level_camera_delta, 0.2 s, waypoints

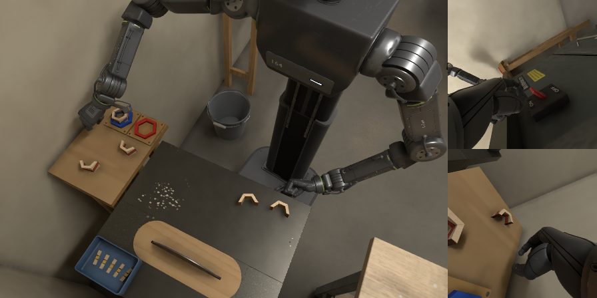R -471 887 597, -32 91 24, -65 -3 -76, 9, tips 12 24 104, 13 55 106, 6 36 62, -8 33 55, -18 33 50. L 194 1058 377, -66 26 -70, 72 0 -69, 0, tips 28 -65 79, 24 -92 102, 4 -33 53, -8 -31 49, -19 -31 46. Base. Camera 1878, -2 87 49, 100 2 0

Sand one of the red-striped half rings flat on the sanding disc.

R512496478496463496501t500500500i500500500m500500500r500500499l500500500 L500500500500500500500t500500501i500500500m500500501r500499500l501501500 B500500500
